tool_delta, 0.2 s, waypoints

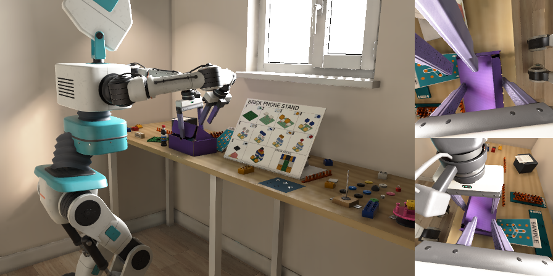R -6 323 1844, -37 82 44, 77 0 64, 41. L -69 385 1880, 9 99 8, -76 12 -63, 104. Base. Camera 480, 0 21 98, 100 -1 0

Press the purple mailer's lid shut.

R508499525500500500471 L500500501499500500499 B500500500
